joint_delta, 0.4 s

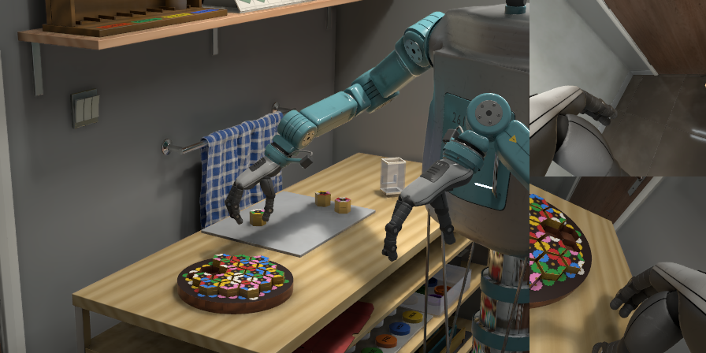R joints -19 58 2 117 26 -54 47, 385 -430 93, 1 0 -100, 97 -25 1, 45, tips 15 17 124, 21 77 126, 4 77 125. L joints 31 39 -26 139 29 -107 46, 413 216 258, 0 0 -100, -100 0 0, 96, tips 15 12 123, 21 -106 124, 4 -106 125. Torso joints 349. Base. Camera 1230 1255 767, -44 -85 -29, -89 46 0

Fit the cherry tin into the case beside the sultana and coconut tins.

R323345699585356320717501t500500500i500500500m500500500 L501500499500500499500500 B500500500
